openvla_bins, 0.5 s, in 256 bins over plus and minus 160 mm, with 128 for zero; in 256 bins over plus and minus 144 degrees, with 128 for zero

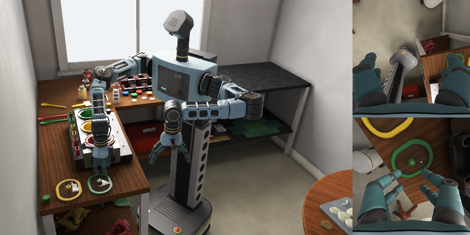R -336 230 1396, -6 87 50, 5 -49 87, 37, tips 18 -27 131, 19 27 131, -19 27 131, -19 -27 131. L -25 168 1243, -6 87 50, -99 2 -15, 112, tips 19 76 126, 19 -75 126, -19 -75 126, -19 75 126. Base. Camera 1013, 6 -87 -49

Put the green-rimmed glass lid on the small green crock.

126 151 142 128 129 128 47 128 136 126 128 115 125 128 117 126 128 140 126 128 128 128 128 128 128 255 128 128 128 128 128 128 128 128 128 128 128 128 128 128 128
